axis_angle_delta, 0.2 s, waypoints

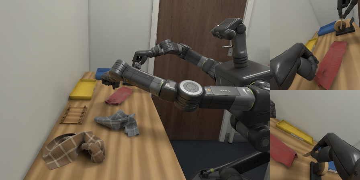R 594 -294 949, 43 -9 -90, 88 -17 44, 0, tips 15 41 124, 16 52 125, 6 45 63, -10 43 56, -22 42 51. L 716 -92 880, -4 -42 -91, -43 83 -37, 0, tips 21 -44 80, 17 -48 125, 6 -44 75, -10 -40 66, -22 -38 60. Base. Camera 710 984 1231, -9 -94 -32, -100 8 6

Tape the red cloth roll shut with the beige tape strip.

right position: 1.6 3.1 -0.9; rotation: -0.24 -0.91 -0.33 6.2; thumb: 0.2 2.2 -1.0; index: 0.4 -2.1 -1.0; middle: 0.0 0.0 0.0; ring: 0.0 0.0 0.0; little: 0.1 0.0 0.0
left position: 0.0 0.0 0.0; thumb: 0.0 0.0 0.0; index: 0.0 0.1 0.0; middle: 0.0 0.1 0.1; ring: 0.0 0.0 0.0; little: 0.0 0.0 0.0
base: 0.0 0.0 0.0
